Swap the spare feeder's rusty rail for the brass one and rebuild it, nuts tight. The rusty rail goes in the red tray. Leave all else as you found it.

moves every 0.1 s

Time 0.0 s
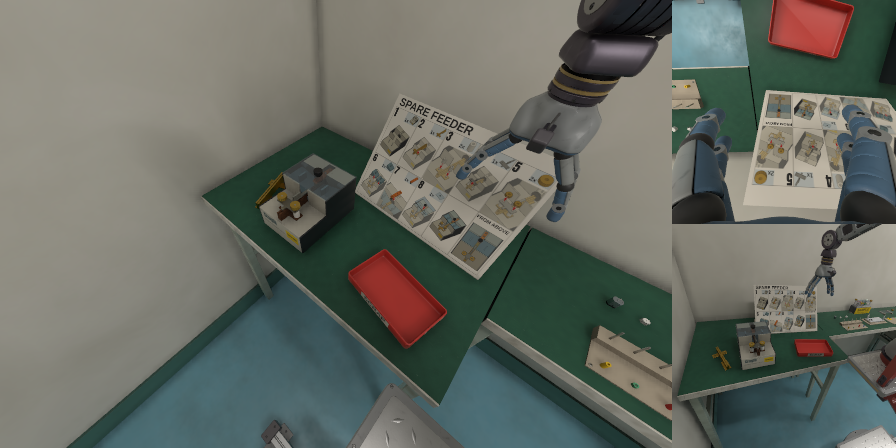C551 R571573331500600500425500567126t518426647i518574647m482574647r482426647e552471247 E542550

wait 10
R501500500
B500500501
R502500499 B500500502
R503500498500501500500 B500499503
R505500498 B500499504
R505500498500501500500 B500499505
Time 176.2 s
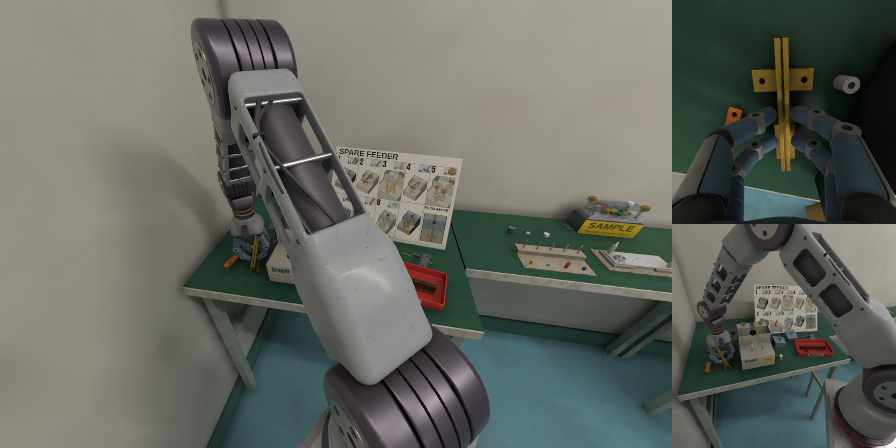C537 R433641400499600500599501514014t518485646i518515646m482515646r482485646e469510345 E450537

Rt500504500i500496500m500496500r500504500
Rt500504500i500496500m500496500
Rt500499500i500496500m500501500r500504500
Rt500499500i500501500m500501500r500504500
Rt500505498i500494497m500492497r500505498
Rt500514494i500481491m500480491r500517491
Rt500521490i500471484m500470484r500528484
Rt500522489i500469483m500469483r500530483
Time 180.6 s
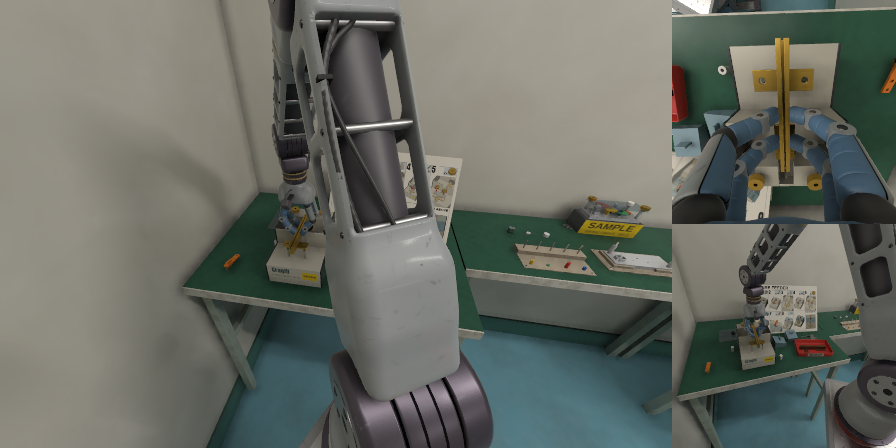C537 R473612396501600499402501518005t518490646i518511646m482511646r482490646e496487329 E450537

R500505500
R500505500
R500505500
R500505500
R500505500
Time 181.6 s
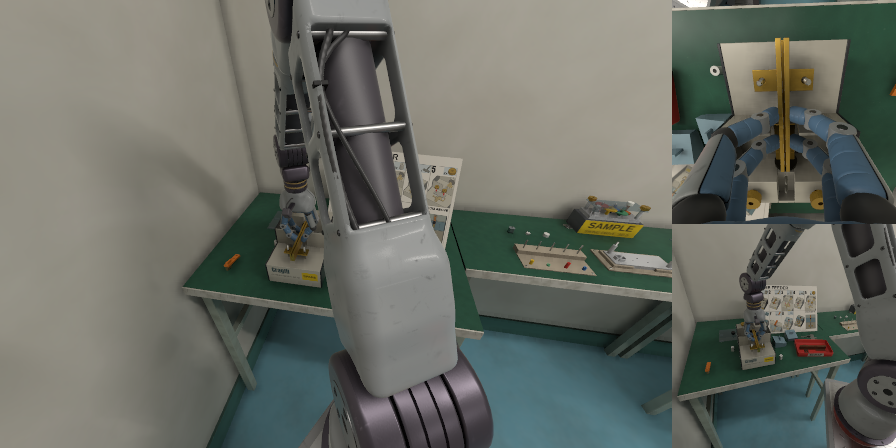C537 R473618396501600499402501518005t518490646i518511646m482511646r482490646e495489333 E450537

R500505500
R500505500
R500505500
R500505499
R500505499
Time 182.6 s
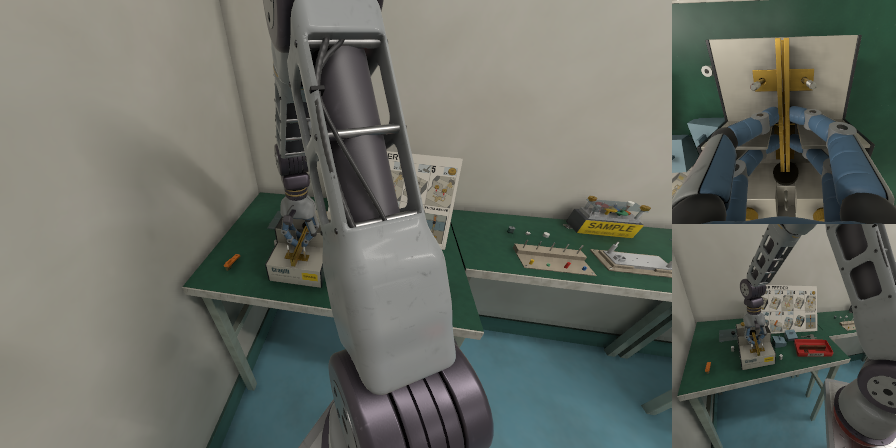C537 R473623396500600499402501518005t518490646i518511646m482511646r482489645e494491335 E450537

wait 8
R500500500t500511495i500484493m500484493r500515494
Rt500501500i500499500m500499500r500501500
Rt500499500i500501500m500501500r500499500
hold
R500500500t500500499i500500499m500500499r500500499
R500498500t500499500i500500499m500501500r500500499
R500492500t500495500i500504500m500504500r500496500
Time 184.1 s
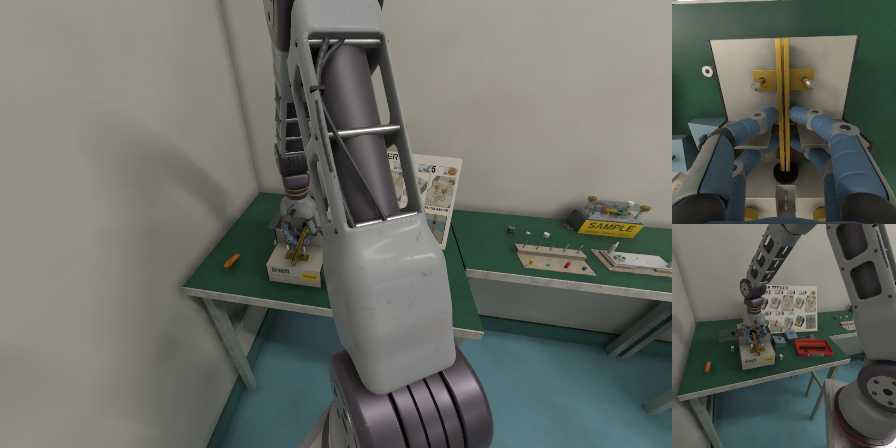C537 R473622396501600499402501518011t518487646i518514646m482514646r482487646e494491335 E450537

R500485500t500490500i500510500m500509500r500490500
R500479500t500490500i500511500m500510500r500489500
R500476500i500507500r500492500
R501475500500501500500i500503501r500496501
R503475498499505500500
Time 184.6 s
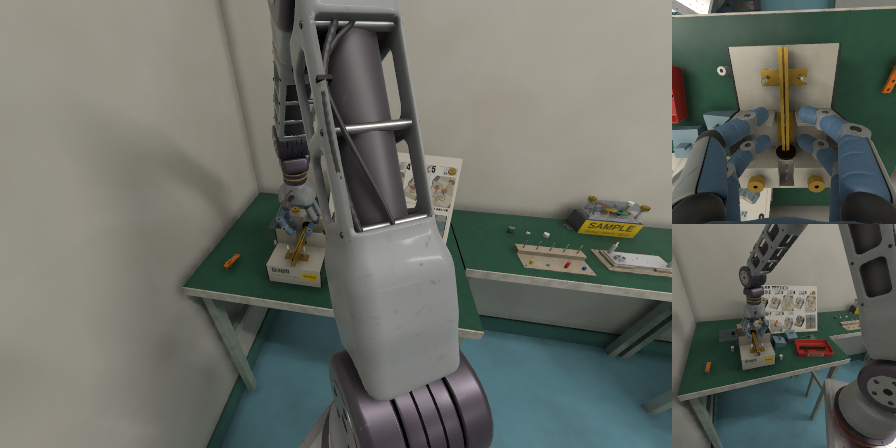C537 R473612396500600499402501518032t518476646i518524646m482524646r482476646e496487330 E450537

R511478492499519500500
R521482485500533500500
R531489478500545500500
R537496474500552500500
R540506472500555499500
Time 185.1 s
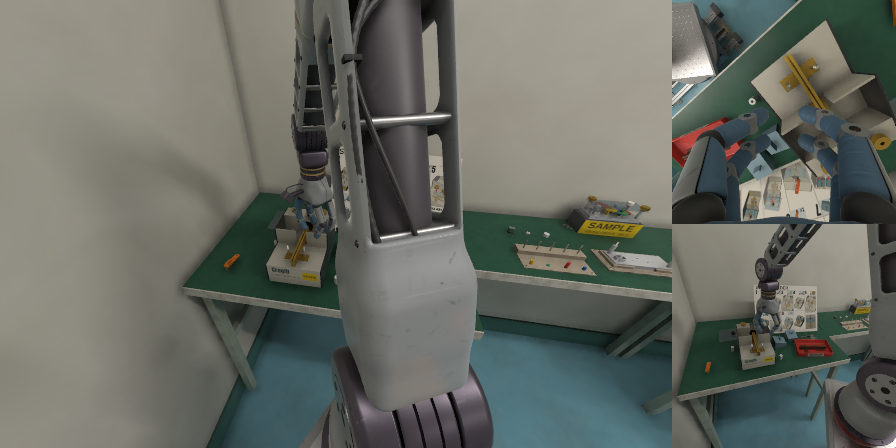C537 R486605386499600499437500577033t518476646i518525647m482525646r482475647e503480319 E450537

R540516472500555499500
R537532474500553499500
R533545476500550499500
R524554482500541499500
R515554489500530500500
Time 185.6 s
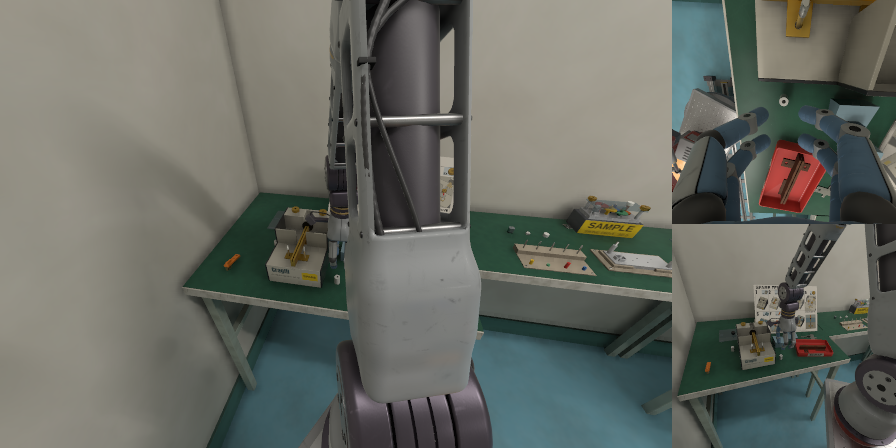C537 R503625375499600500516500599033t518476646i518525647m482525646r482475647e509481323 E450537

R507543495500518500500
R502529498500510500500
R500513500
R500505500
hold
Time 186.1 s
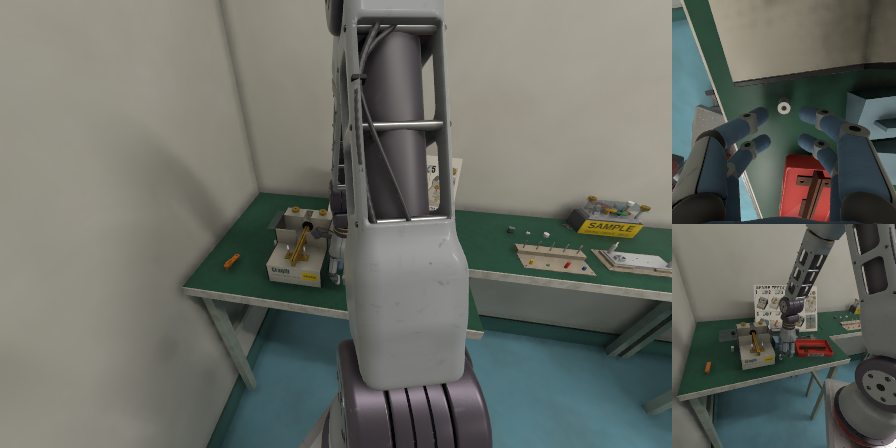C537 R504635374499600500528501596033t518476646i518525647m482525646r482475647e509488333 E450537

hold
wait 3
R499505500t500503501i500496500m500497501r500504500
R499511500501500499500t500506501i500492500m500494501r500507500
R499513500t500509500i500490500m500491500r500510500
R500511500t500506500i500494500m500489500r500511500
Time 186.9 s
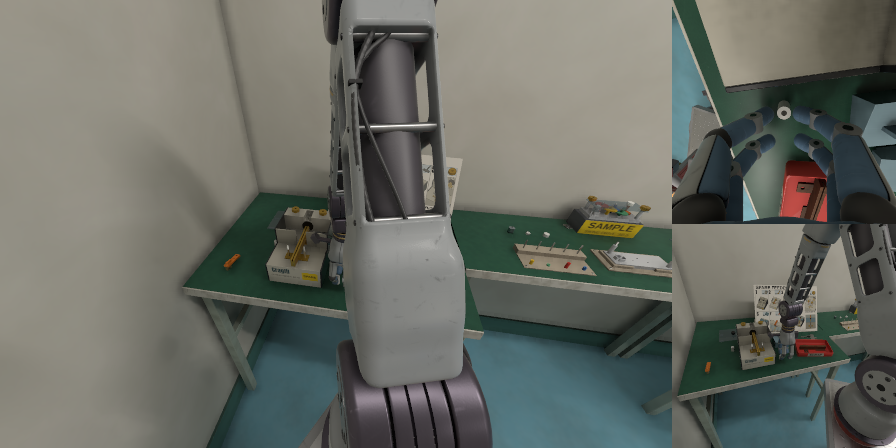C537 R503639374500600500528500596017t518483647i518517647m482518647r482483647e508490336 E450537

Rt500506500i500494500m500494500r500505500
Rt500505500i500495500m500495500r500504500
R500500500t500505498i500493498m500495498r500505498
Rt500507497i500488495m500491496r500510496
Rt500509496i500485494m500489495r500512495
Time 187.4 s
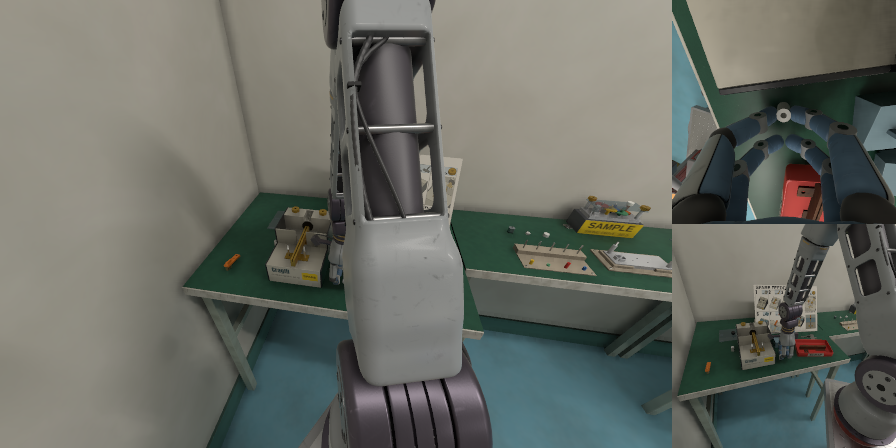C537 R503641374500600501528499596010t518487647i518513647m482507645r482493644e508491338 E450537

Ri500486494
Rt500510496i500485494m500492497r500507497
Rr500507497
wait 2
R500491500
R499480501
R495463502
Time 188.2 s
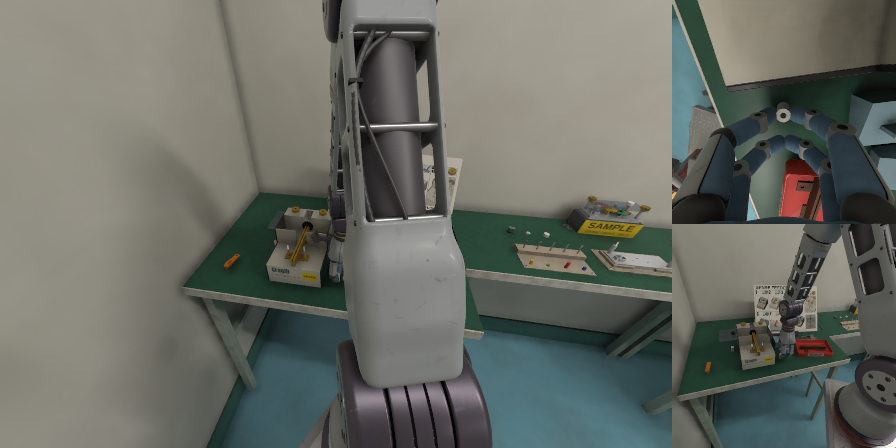C537 R503637374500600501528499596010t518487647i518513647m482506644r482494644e508488335 E450537

R488450504500499500500
R476442508500497500500
R465446512499495500500
R457459514499494500500
R456474514499494500500
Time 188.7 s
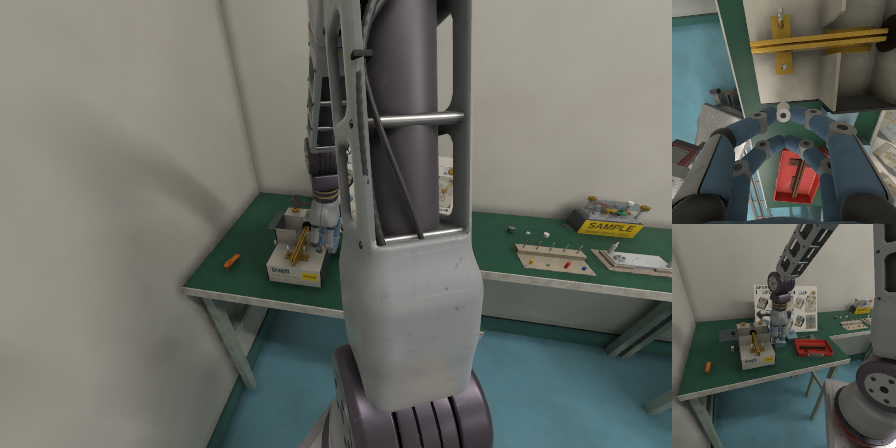C537 R490611378500600501522499597010t518487647i518513647m482506644r482494644e505479316 E450537

R467491511499496500500
R482503506500497500500
R494506503
hold
R500500500500500501500
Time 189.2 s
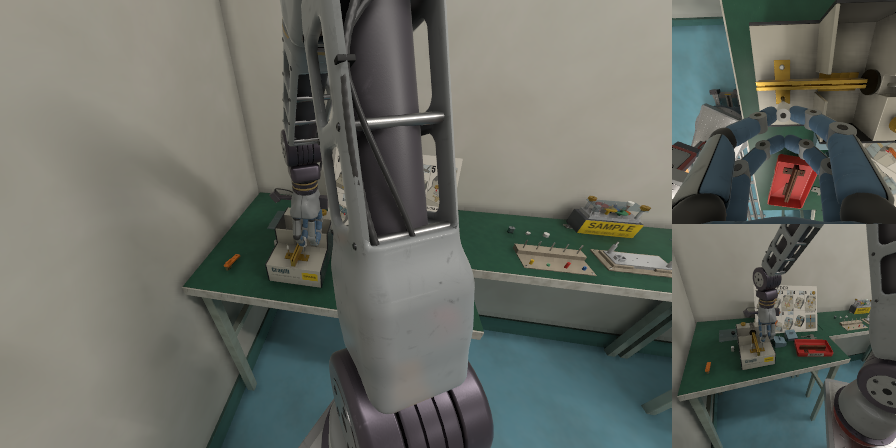C537 R481610381500600500518500598010t518487647i518513647m482506644r482494644e501480318 E450537

hold
R500500500
hold
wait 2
R500501500
R500502500499500500500
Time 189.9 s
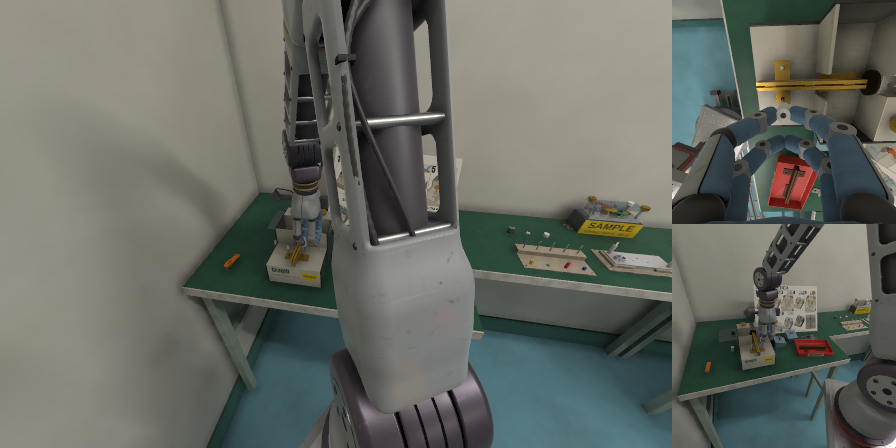C537 R481610381500600500518500598010t518487647i518513647m482506644r482494644e501480318 E450537

R500504500
R500505500
R500506499
R500506500
R500506500
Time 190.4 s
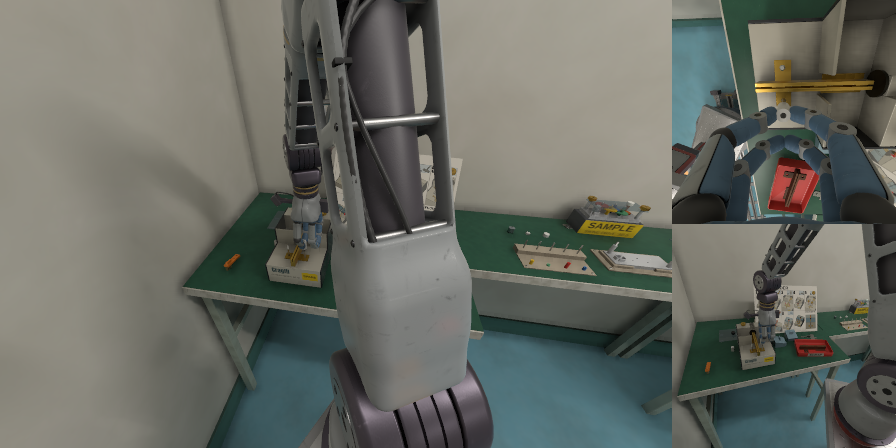C537 R481613381500600499518501598010t518487647i518513647m482506644r482494644e500481320 E450537

R500506500
R500505499
R500505500
R500505500
R500506500
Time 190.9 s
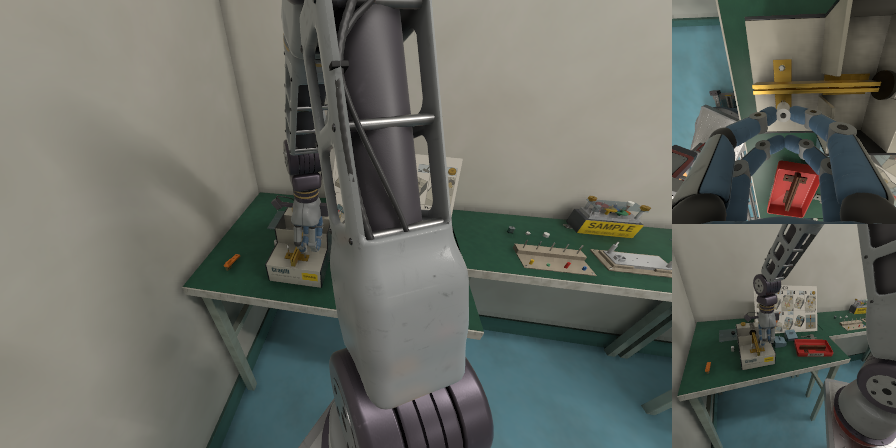C537 R481616381500600499518501598010t518487647i518513647m482506644r482494644e500482322 E450537

R500506500
R500506500
R500505500
R500505500
R500506500
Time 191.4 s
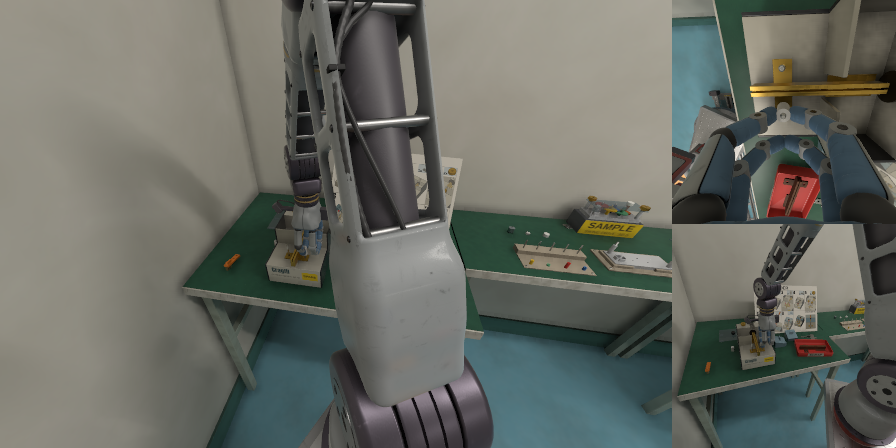C537 R481619381500600499518501598010t518487647i518513647m482506644r482494644e499483324 E450537

R500506500
R500505500
R500505500
R500506500
R500505500
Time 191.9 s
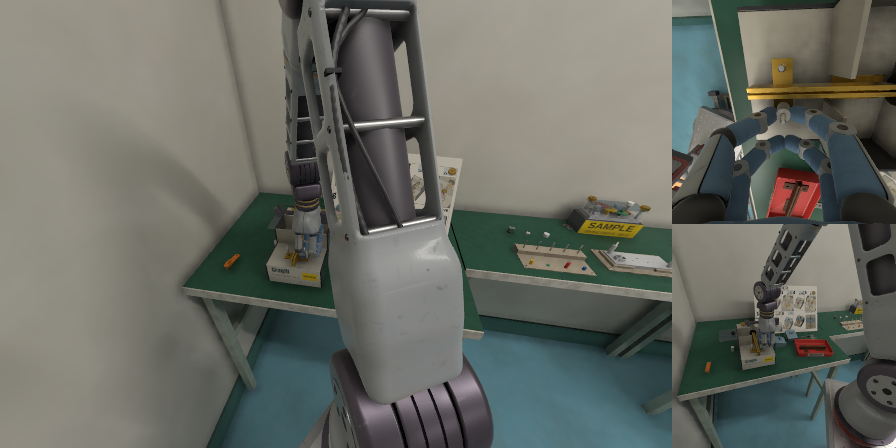C537 R481621381500600499518501598010t518487647i518513647m482506644r482494644e498484326 E450537

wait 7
Rt500505498i500493497m500496498r500504498
Rt500499500i500499500m500499500r500501500
Ri500501500m500501500r500499500
R500500500
Rt500499500i500501500m500501500r500499500
R500498500i500501500m500501500r500499500
R500492500t500495500i500505500m500505500r500495500
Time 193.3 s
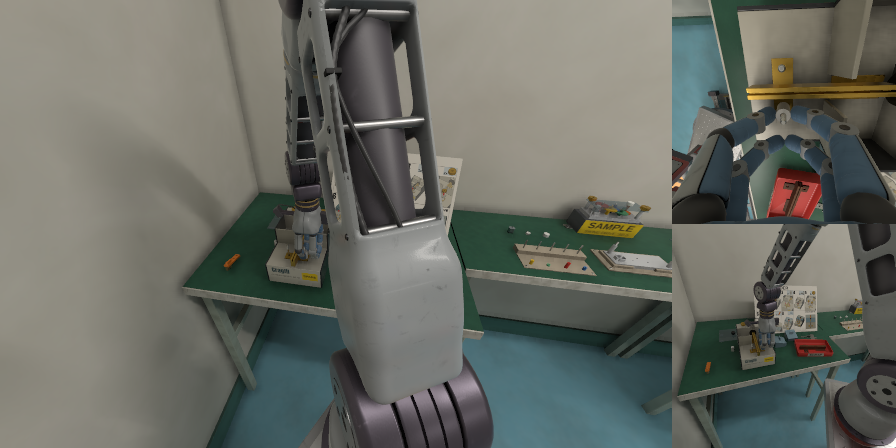C537 R481621381500600499518501598015t518484647i518515647m482508645r482492645e498485326 E450537

R500484500t500492500i500508500m500511501r500488501
R500477500t500491500i500509500m500514502r500486502
R498474502t500495500r500488502
R489473511500499500500m500507501
R476475522500498500500
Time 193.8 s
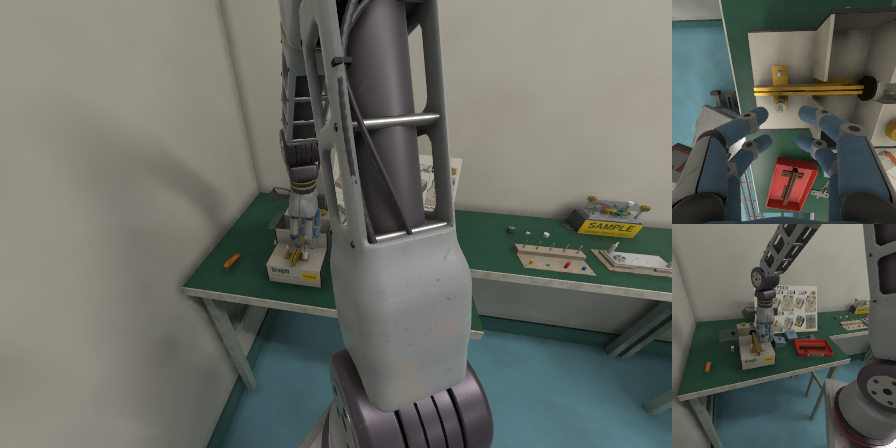C537 R478609384500600500517500599033t518475647i518524647m482523647r482477647e500481320 E450537

R461482536500497500500
R451489545500496500500r500499500
R446498550500496501500
R446503549501496501500
R451511544501496500500
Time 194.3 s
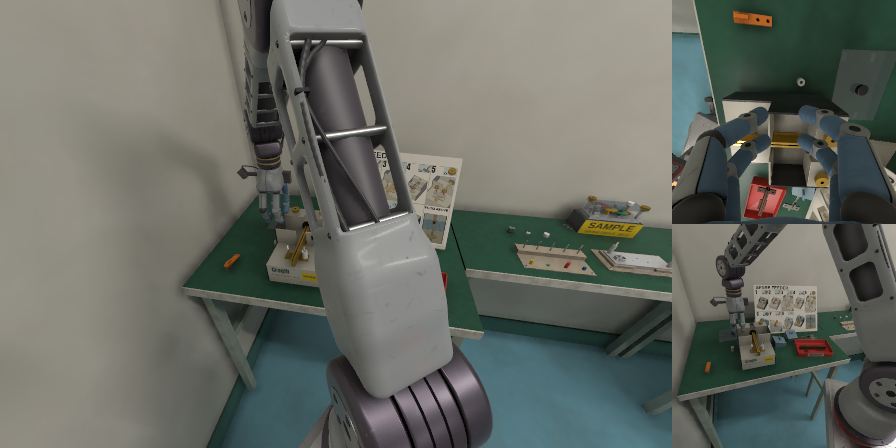C537 R455606405499600499511501599033t518475647i518525647m482524647r482476647e488491333 E450537

R459516536501496500500
R475526523
R489535510501499501500
R498547502
R500554500
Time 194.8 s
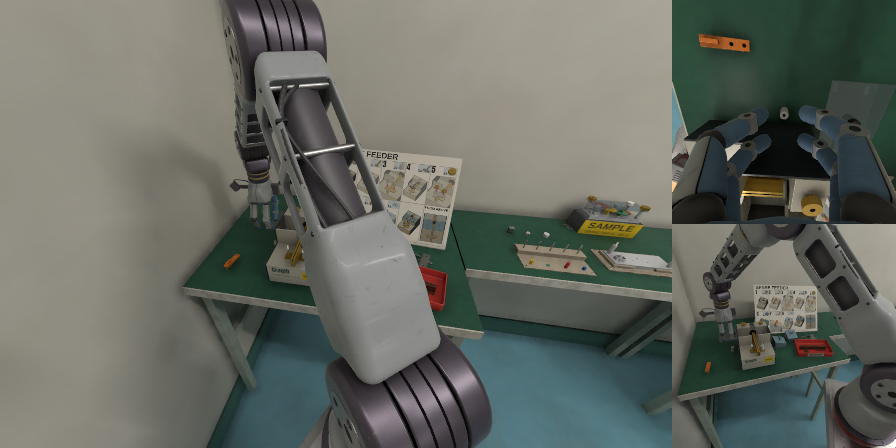C537 R443623415500600500507500600033t518475647i518525647m482524647r482476647e479505346 E450537

R500547500
R500531500
R500514500
hold
hold
hold
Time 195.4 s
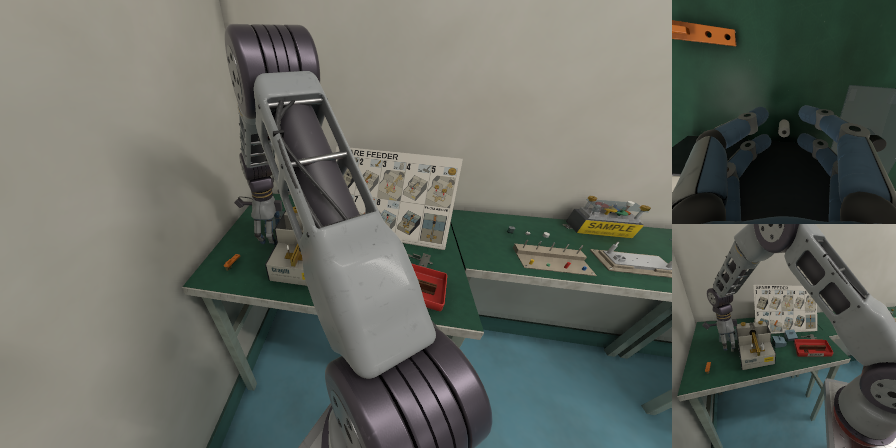C537 R443635415499600500507500600033t518475647i518525647m482524647r482476647e477511351 E450537

R500500500
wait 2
R500506500500499500500t500504500i500495500m500496500r500504500
R499512500t500508500i500492500m500493500r500507500
R499514499t500510500i500489500m500490500r500510500
R499511499t500506500i500494500m500495500r500505500
R500507500t500505500i500495500m500495500r500505500
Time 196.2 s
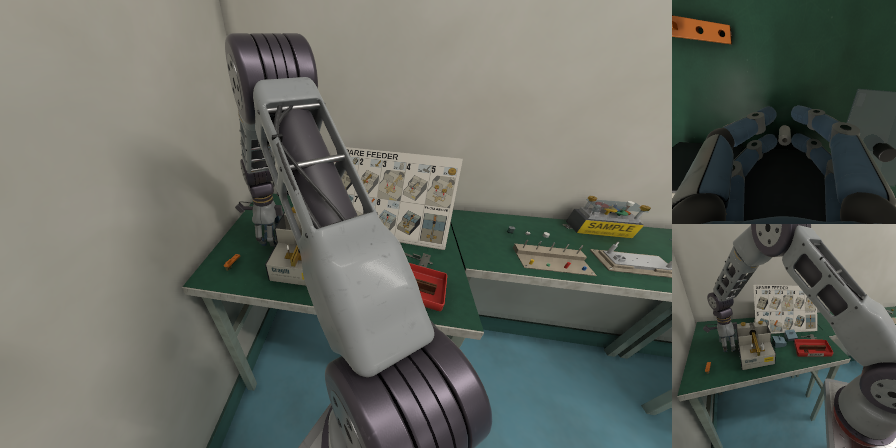C537 R443639415499600500506500600014t518485647i518515647m482516647r482484647e476514352 E450537

Rt500504499i500495498m500495499r500505499
Rt500507497i500490496m500490496r500510496
Rt500501500i500499500m500498500r500502500
Rt500498501r500502500
hold
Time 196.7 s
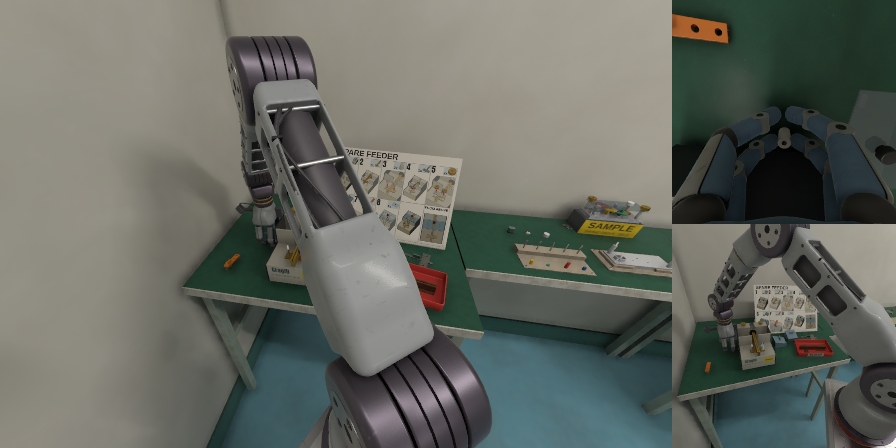C537 R443640415499600500506500600005t518489646i518510646m482514647r482486647e476514353 E450537

Rm500497499
Ri500501500r500503499
hold
Rm500496499r500504499
hold
hold
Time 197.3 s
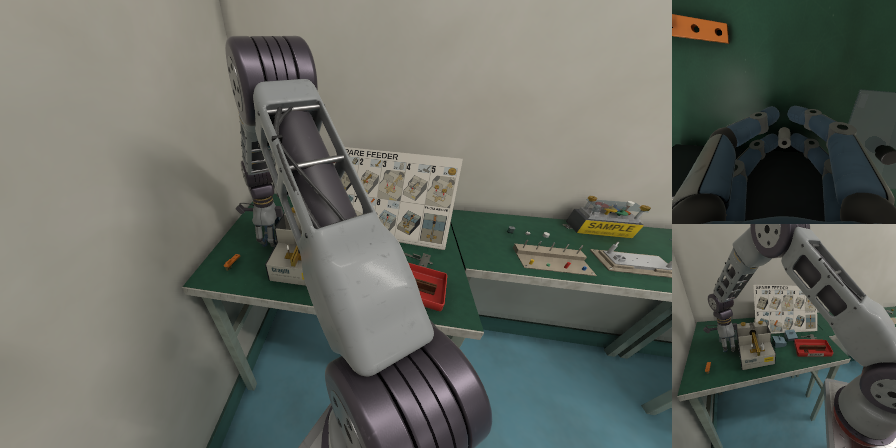C537 R443640415499600500506500600009t518488647i518512647m482514647r482486647e476514353 E450537

R500490500m500496499r500504499
R500478500m500495499r500505499
R501459499m500495498
R502446497
R504433493499501500500m500495498r500505498
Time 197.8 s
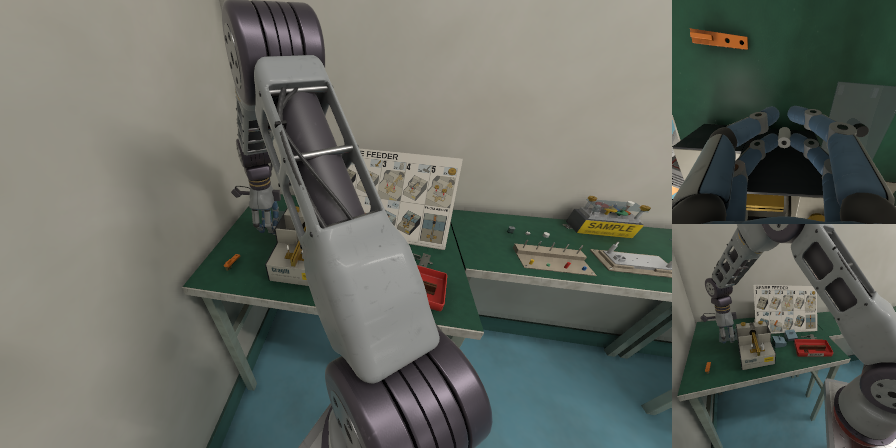C537 R444622414499600501506499600009t518487647i518512647m482514647r482486648e479506347 E450537

R507431489m500495498
R512434481500502500500r500506498
R516445471500503500500m500494498r500506498
R521469461499504500500r500506497
R524494455499504500500
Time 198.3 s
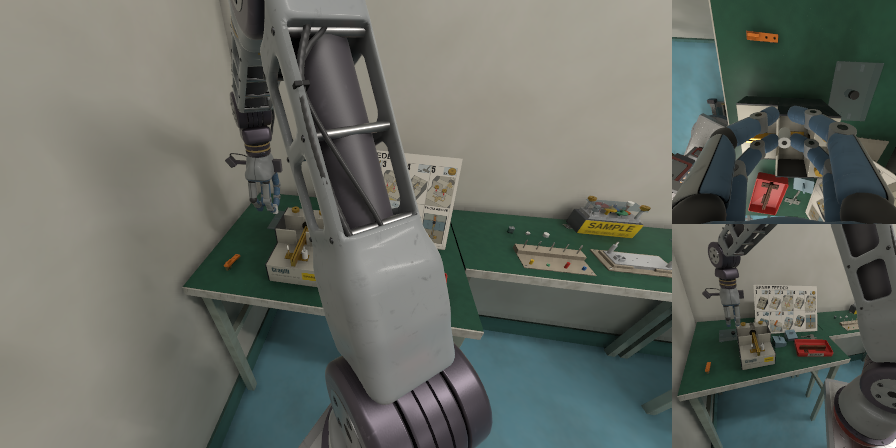C537 R452597400499600500512500599009t518487647i518512647m482514647r482487647e488488329 E450537

R525519454499504500500r500506497
R523532458500504500500
R516534471500504499500m500493497
R508524484r500507498
R502513494
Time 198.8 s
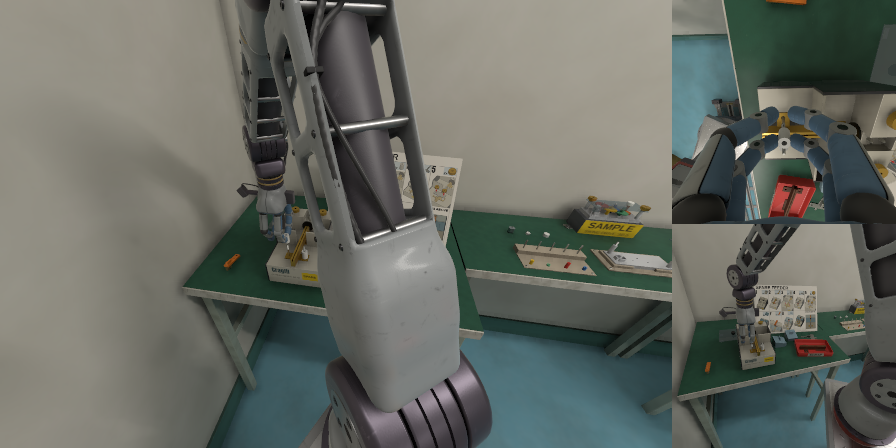C537 R460610385499600501517500599009t518487647i518512647m482513647r482486647e492483322 E450537

R501504498
hold
Rm500493497
Rr500508497
hold
Rm500492498
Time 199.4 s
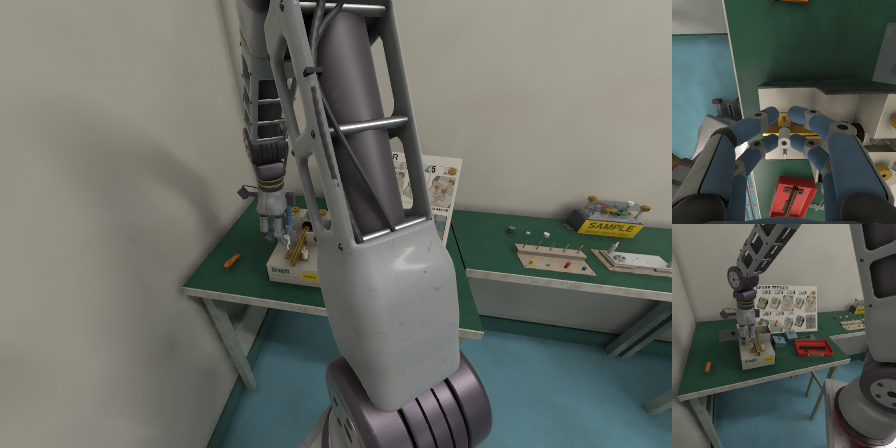C537 R460610385499600501517500599009t518487647i518512647m482513646r482486647e492484322 E450537

hold
Rr500509497
hold
hold
R500501500498501500500
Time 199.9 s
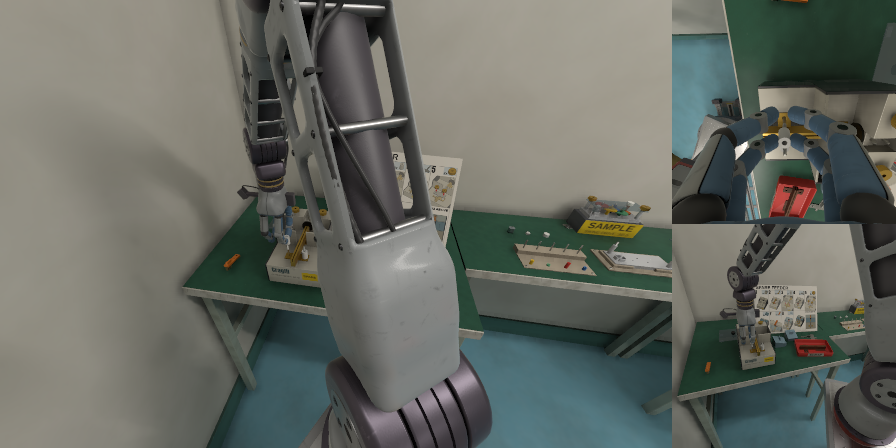C537 R460610385499600500517500599009t518487647i518512647m482513647r482487647e492484322 E450537

R500502501497501500500m500491497
R500504501m500491496
R500505500r500509497
R500506500
R500506500
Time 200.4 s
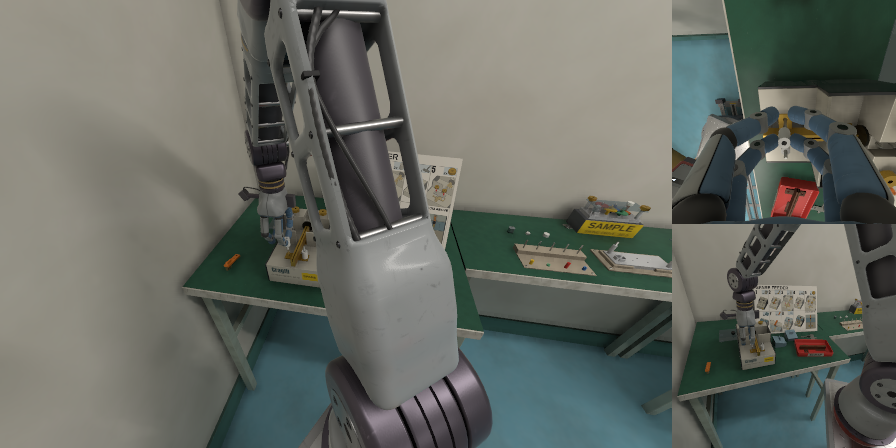C537 R460612385499600498518502598009t518487647i518512647m482513647r482487647e491485324 E450537

R500505500
R500505500r500510497
R500506500m500491497
R500506500
R500506500r500510496
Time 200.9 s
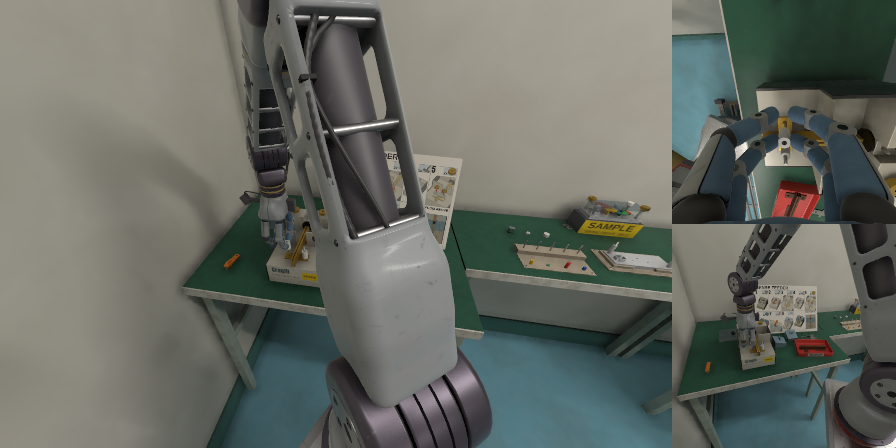C537 R460615385499600498518502598009t518487647i518512647m482513647r482487647e490486326 E450537

R500505500m500490496
R500506500r500510496
R500505500
R500506500
R500505500m500489496r500510496
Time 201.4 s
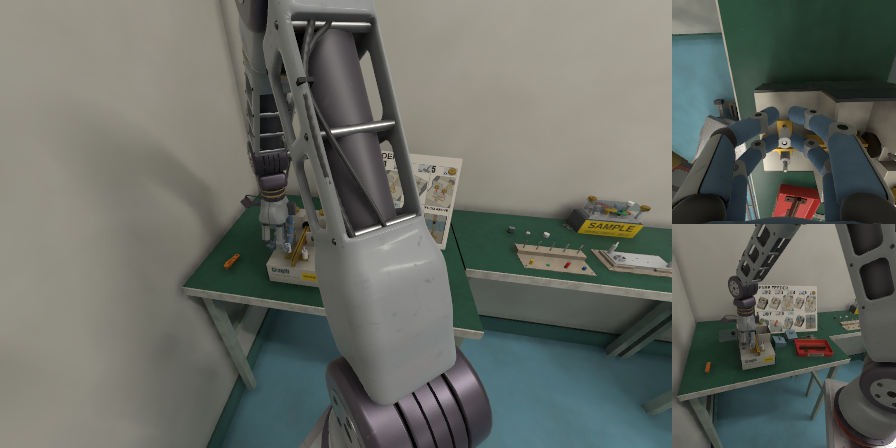C537 R460617385499600498518502598009t518487647i518512647m482513647r482487647e489487327 E450537

R500506500
R500506500
R500506500
R500506500
R500505500r500510495
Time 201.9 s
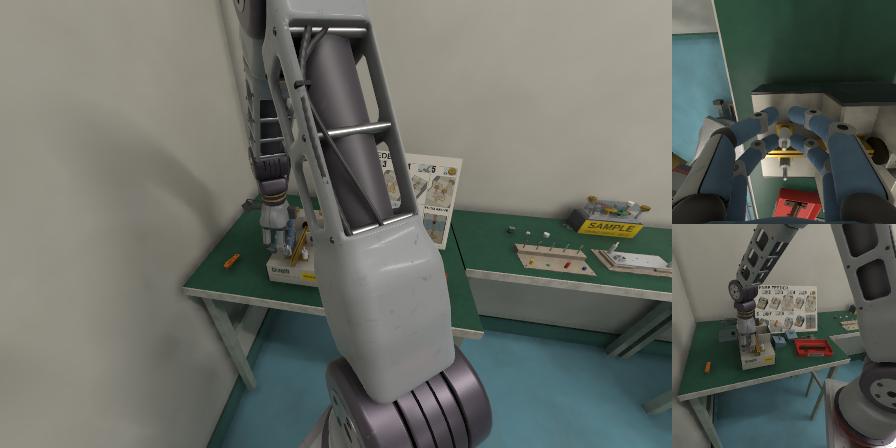C537 R460621385499600498518502598009t518487647i518512647m482513647r482487647e488488329 E450537

R500505500
R500503500m500488495
hold
Rr500511496
hold
Rm500489496
hold
Rr500512496
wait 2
Rt500496500i500504500m500493497r500508497
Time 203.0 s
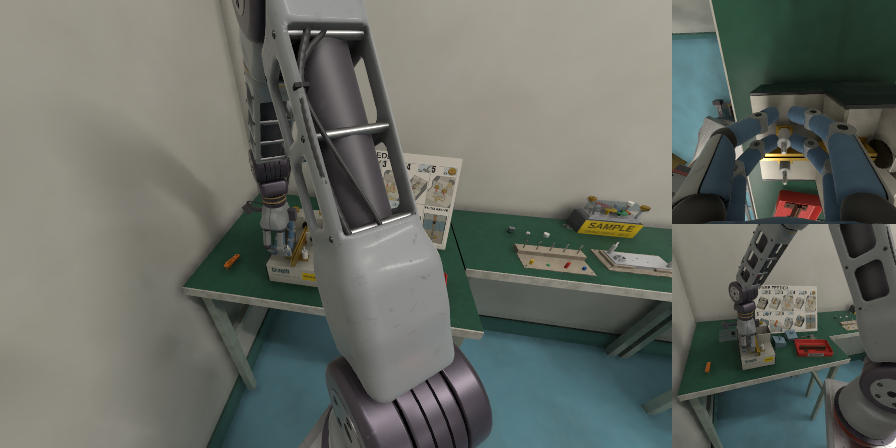C537 R460622385499600498518502598009t518487647i518512647m482513646r482487646e488489330 E450537

R500501499500500501500t500493500i500507500m500497497r500504497
Rm500499497r500503497
Rm500499498r500502498
R500500500m500500499r500500499
R500498501r500499500
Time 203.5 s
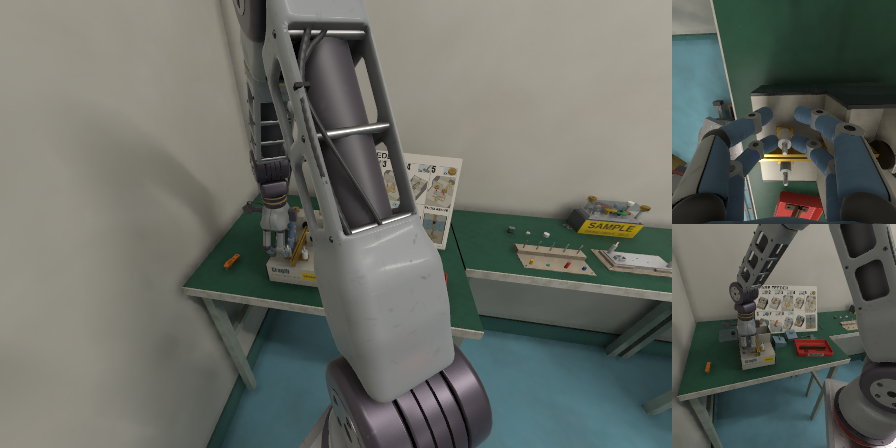C537 R460622385498600498518502598022t518481647i518519647m482515645r482486645e488489330 E450537

R500492501m500501500r500499500
R500486500m500502501r500498500
R500480500m500503501r500497501
R501476500m500503502r500496502
R507471501500501500500m500503501
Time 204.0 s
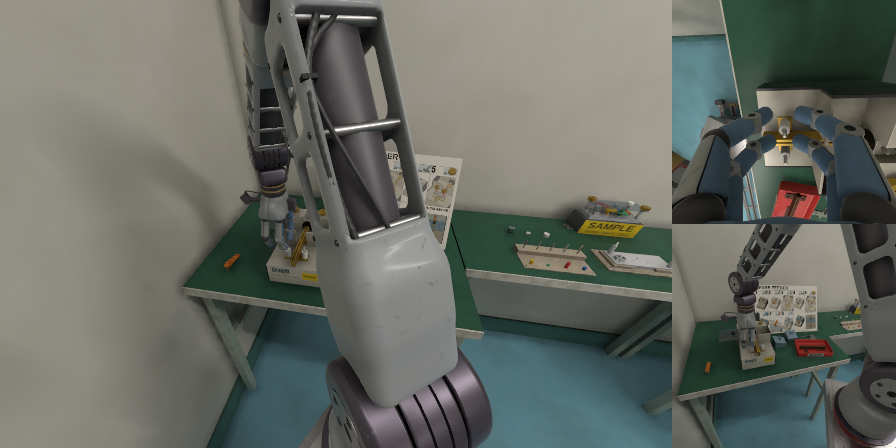C537 R460613385498600498518502598023t518481647i518519647m482518646r482482646e490486325 E450537

R516470502500502499500m500502501
R534476504500504497500r500499500
R551485506499505496500
R563496507499505496500
R566504507499506496500
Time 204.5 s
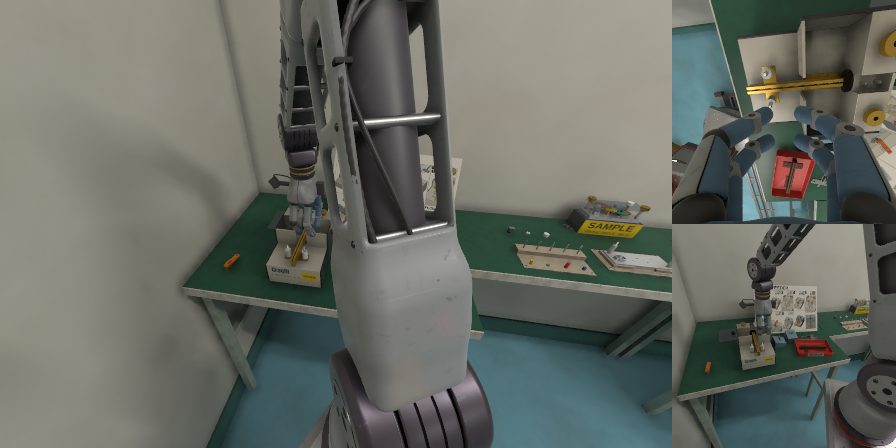C537 R483605387503600497525502597023t518481647i518519647m482519647r482481647e500481320 E450537

R566511507499506496500
R566514508499505496500
R566517507499505496500
R566519507500505496500
R565521508500505496500
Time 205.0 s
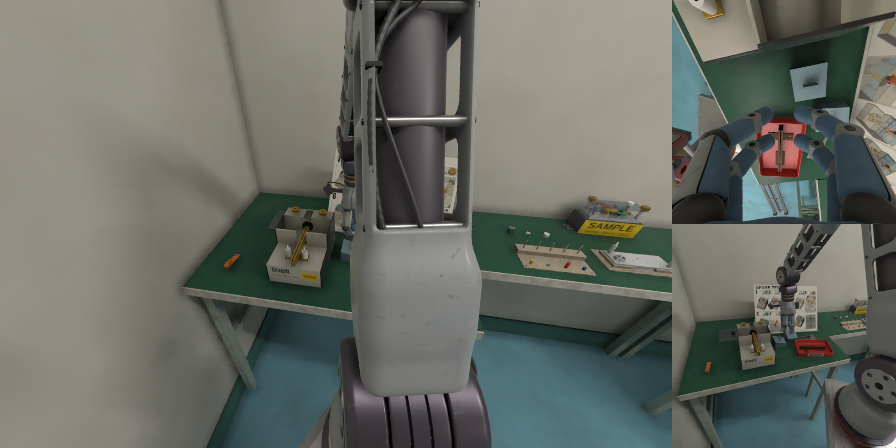C537 R517612391508600495535502594023t518481647i518519647m482519647r482481647e512483326 E450537

R564523508499505496500
R563524508499505495500
R563525507499505495500
R563527508499506496500
R562529507499506496500
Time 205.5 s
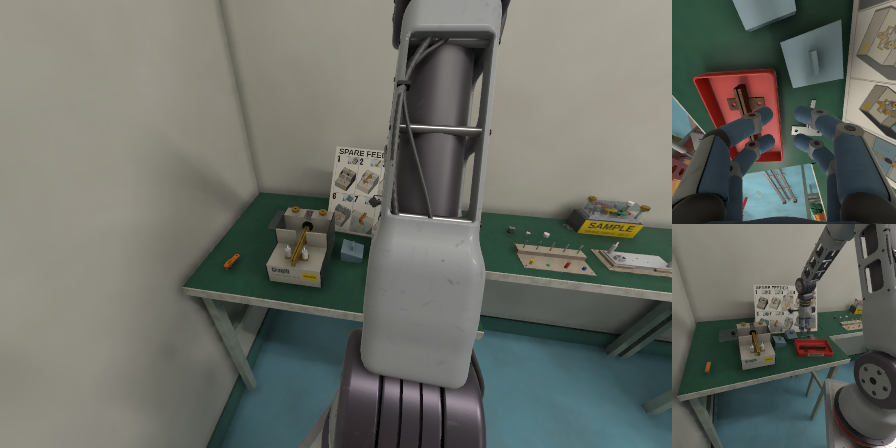C537 R550625394513599492544502590023t518481647i518519647m482519647r482481647e527491337 E450537

R556529507499505496500
R549528506499505496500
R534524505499504496500
R520517503500503497500
R508509502500502498500
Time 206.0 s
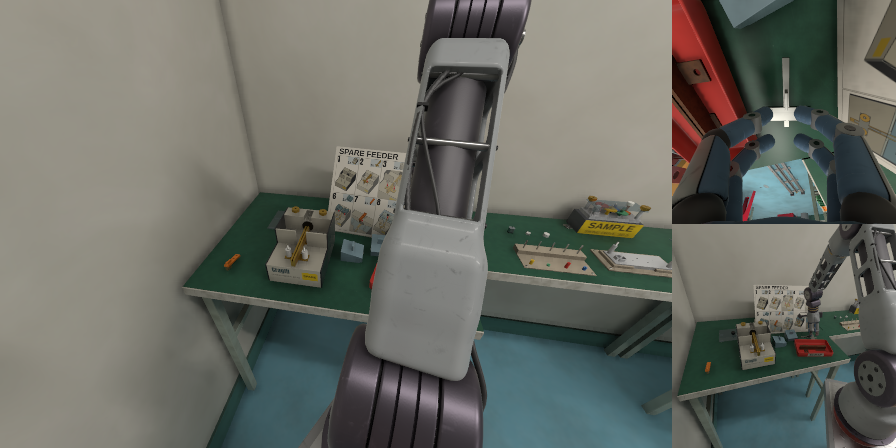C537 R568636396518598489550501586023t518481647i518519647m482519647r482481647e538501347 E450537

hold
hold
hold
hold
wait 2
R500505500t500504500i500497500m500496500r500503500
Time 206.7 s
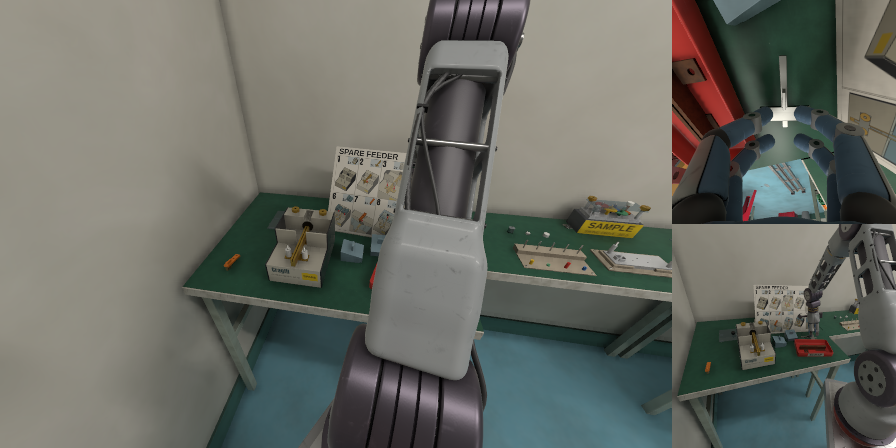C537 R569637396518598489551500586023t518481647i518519647m482519647r482481647e539502347 E450537

R499511501501499499500t500505500i500495500m500495500r500505500
R499513501t500505500i500495500m500495500r500505500
R499511500t500505500i500495500m500495500r500505500
Rt500505500i500495500m500495500r500505500
R500502500t500505500i500495500m500495500r500505500
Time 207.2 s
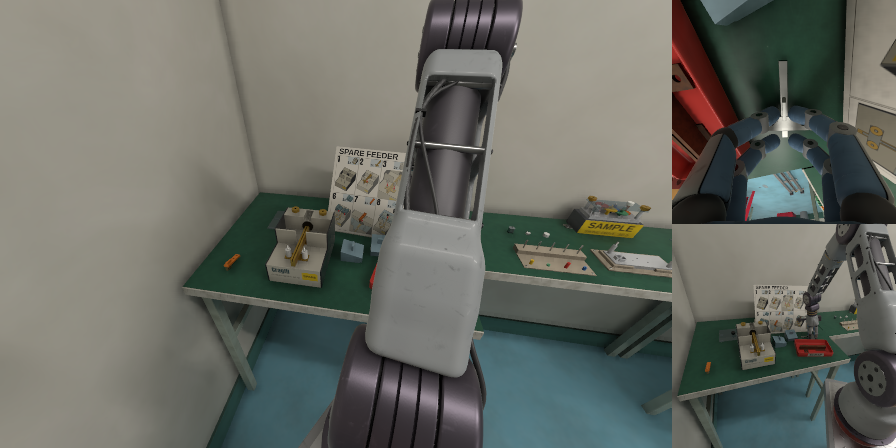C537 R568642397519598490550499587007t518489647i518512647m482512647r482488647e539505350 E450537

Rt500505500i500495500m500495500r500505500
Rt500505500i500495500m500495500r500505500
Rt500501500i500495500m500494500r500505500
Rt500504498i500494498m500495498r500504498
Rt500510494i500485492m500487493r500513493
Rt500516491i500477487m500479487r500521488
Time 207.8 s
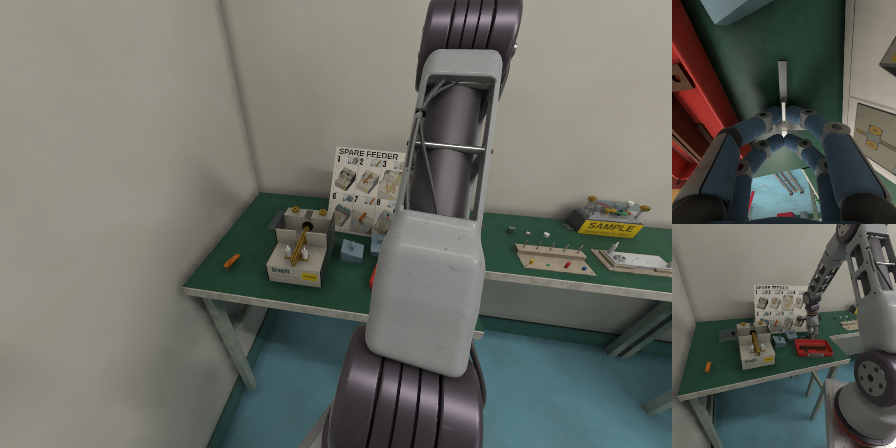C537 R568642397519598490550499587000t518493647i518508647m482505646r482494646e539505350 E450537

Rt500517491i500476486m500478487r500522487
hold
hold
R499492500
R496483499500502500500
R484471498500507500500
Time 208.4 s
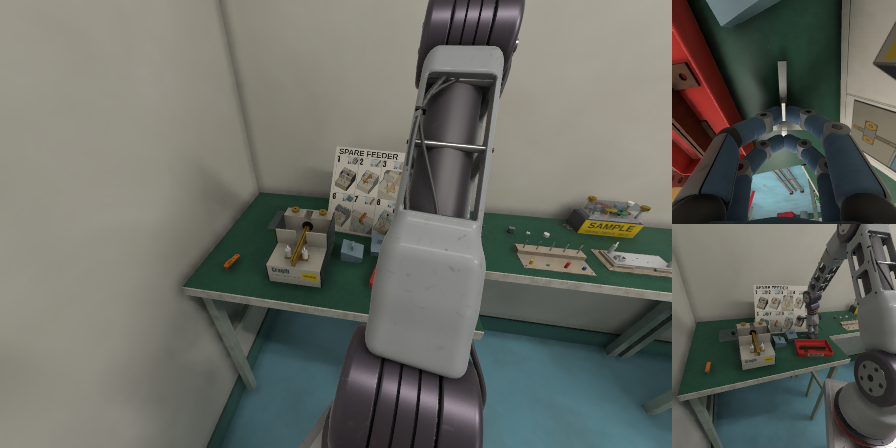C537 R568639397519598490551499586000t518493646i518507646m482505645r482494645e538503348 E450537

R470463496500513500500
R456460495500517500500
R447463494499519500500
R441467493499520500500
R439470492500520500500
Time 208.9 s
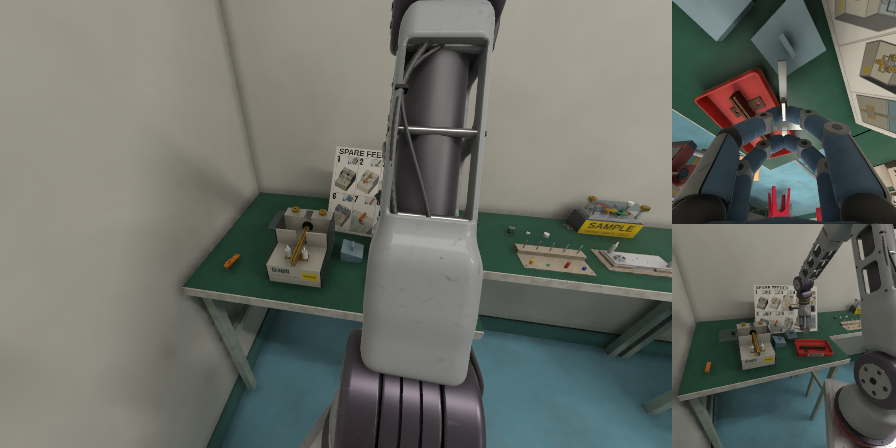C537 R545620394516598485573499568000t518493646i518507646m482505645r482494645e525492338 E450537

R438474491500520501500
R436477492499520501500
R435479492499521501500
R434481492500521500500
R435483491500521500500
